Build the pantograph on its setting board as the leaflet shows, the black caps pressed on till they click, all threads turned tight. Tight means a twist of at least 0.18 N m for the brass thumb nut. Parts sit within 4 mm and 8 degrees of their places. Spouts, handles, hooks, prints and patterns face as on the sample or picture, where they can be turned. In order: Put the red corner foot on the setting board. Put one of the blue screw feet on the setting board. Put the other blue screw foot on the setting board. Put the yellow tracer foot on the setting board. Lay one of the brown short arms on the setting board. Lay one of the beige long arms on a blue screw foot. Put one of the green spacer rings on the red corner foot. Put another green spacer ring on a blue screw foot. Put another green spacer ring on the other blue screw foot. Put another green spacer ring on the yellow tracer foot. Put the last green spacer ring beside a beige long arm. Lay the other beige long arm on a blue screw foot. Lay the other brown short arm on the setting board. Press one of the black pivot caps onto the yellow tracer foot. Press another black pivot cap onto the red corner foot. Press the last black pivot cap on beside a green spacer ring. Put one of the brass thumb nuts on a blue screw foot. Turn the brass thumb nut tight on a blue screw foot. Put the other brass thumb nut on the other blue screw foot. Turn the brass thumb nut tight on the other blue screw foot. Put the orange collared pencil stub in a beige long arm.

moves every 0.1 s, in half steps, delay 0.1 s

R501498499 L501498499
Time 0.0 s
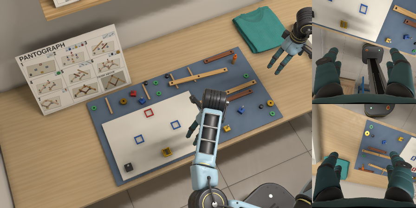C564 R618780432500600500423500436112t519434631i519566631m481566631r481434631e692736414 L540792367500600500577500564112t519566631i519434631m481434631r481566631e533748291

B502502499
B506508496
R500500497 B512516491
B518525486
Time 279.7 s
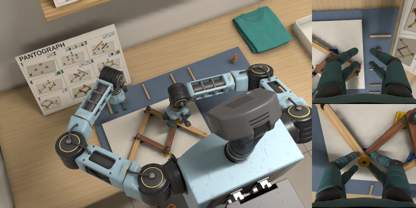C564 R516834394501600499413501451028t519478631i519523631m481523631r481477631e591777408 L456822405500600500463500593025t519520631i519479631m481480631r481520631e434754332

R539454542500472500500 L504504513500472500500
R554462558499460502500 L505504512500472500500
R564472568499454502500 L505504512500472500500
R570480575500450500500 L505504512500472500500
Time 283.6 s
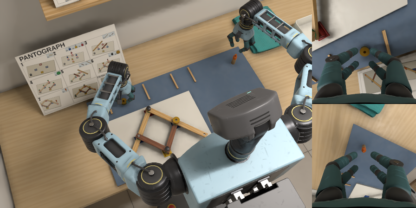C564 R587816475500600499573499431028t519478631i519523631m481523631r481477631e630755412 L459839422500600500400500502025t519520631i519479631m481480631r481520632e448764349

hold
hold
hold
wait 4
L498510495
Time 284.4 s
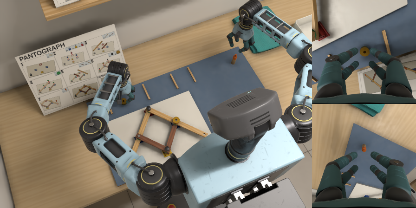C564 R586816474500600499573499431028t519478631i519523631m481523631r481477631e630755412 L459839422500600500400500502025t519520631i519479631m481480631r481520632e448764349

L496522494
L496534494
L498540495
L498538495
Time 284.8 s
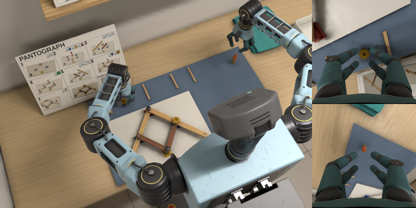C564 R586816474500600499573499431028t519478631i519523631m481523631r481477631e630755412 L459843422500600499400500502025t519520631i519479631m481480631r481520632e448765349

L499530497
L499520497
hold
L499502497
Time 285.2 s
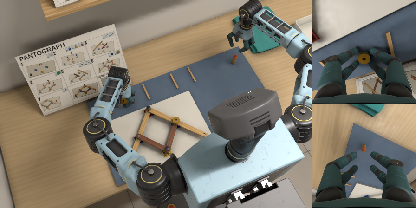C564 R586816474500600499573499431028t519478631i519523631m481523631r481477631e630755412 L459848422500600500400500502025t519520631i519479631m481480631r481520632e450767349

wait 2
Lt500495500i500505500m500505500r500494500
hold
Lt500495500i500505500m500505500r500494500
Lt500495500i500505500m500505500r500494500
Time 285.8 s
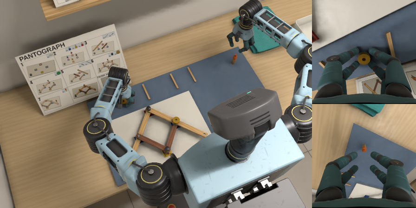C564 R586816474500600499573499431028t519478631i519523631m481523631r481477631e630755412 L459848422500600500400500502019t519517631i519482631m481482631r481517632e450768349

Lt500495500i500505500m500505500r500494500
Lt500495500i500505500m500505500r500494500
Lt500495500i500505500m500505500r500494500
Lt500499500i500505500m500501500r500499499
